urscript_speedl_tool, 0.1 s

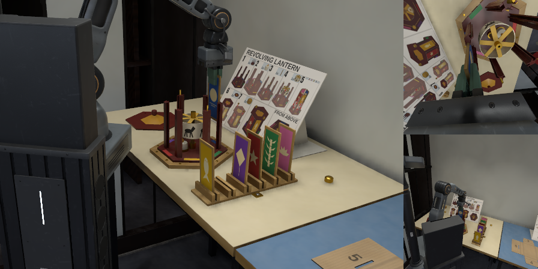R 49 417 1498, 0 100 1, -87 0 -50, 3. Base. Camera 1449, 1 37 93, 100 -2 0

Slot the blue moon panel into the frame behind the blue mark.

speedl(in_tool([-0.003, 0.001, 0.162, -0.04, 0.04, 0.00]), a=5)
rq_move(254)
set_base([0.000, 0.000, 0.00])
